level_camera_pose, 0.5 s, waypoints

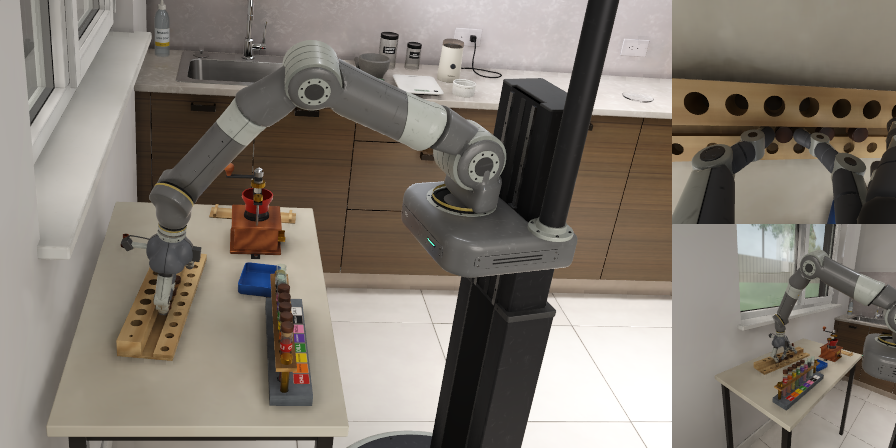R -290 1016 1559, -9 99 10, 2 -10 99, 24, tips 0 -25 176, 30 125 157, 0 23 179, -30 124 157. Base. Camera 1059, 4 45 89, 100 -9 0
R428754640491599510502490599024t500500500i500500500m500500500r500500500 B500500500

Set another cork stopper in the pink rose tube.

R428756640490599510502490599005t500508497i500493506m500488496r500494505
